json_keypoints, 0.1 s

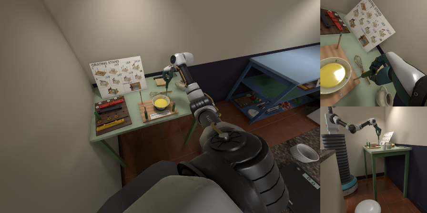R 577 -497 1068, 6 -1 -100, 97 22 6, 10, tips 15 35 124, 23 60 125, 5 60 125, -10 43 56, -22 42 51. Base. Head -36 49. Camera 56 -52 1548, 53 -38 -75, -59 -81 0
{"arm": {"points": [569.9, -496.0, 1187.8, 562.4, -500.2, 1067.1, 591.6, -493.5, 1068.8], "thumb": [14.9, 34.9, 124.4], "index": [23.5, 59.7, 124.7], "middle": [5.4, 60.1, 125.3], "ring": [-10.1, 42.9, 55.9], "little": [-21.7, 41.7, 50.9]}, "base": [0.0, 0.0, 0.000], "head": [-0.626, 0.851]}

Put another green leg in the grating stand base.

{"arm": {"points": [569.6, -496.2, 1185.7, 566.9, -499.2, 1065.3, 586.3, -494.8, 1066.4], "thumb": [15.1, 53.5, 118.0], "index": [22.0, 51.5, 121.8], "middle": [5.3, 47.9, 119.6], "ring": [-10.2, 43.2, 55.8], "little": [-21.3, 41.7, 50.9]}, "base": [0.1, -0.2, 0.000]}
